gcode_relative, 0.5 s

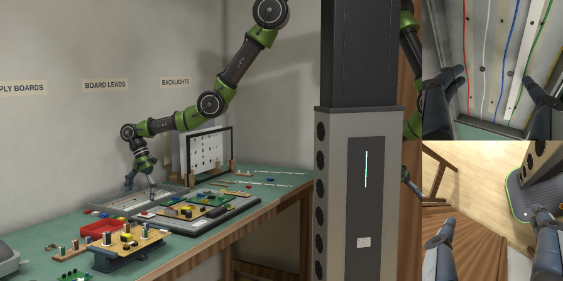R 50 -291 765, -36 -9 -93, 17 97 -16, 126, tips 0 -75 146, 12 74 147, -12 74 147. L 282 697 820, 14 15 -98, -66 -72 -20, 101, tips 0 62 146, 12 -57 147, -12 -56 147. Base. Camera -1396 683 1267, 98 -16 -15, -16 -99 -2

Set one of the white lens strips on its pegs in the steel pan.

T2 G91 G1 X-2.8 Y-8.3 Z0.3 A-1.6 B1.6 C0.0 S87.8
T2 M100 (index) 0.0 16.8 -12.4
T2 M100 (middle) 0.0 18.5 -14.8
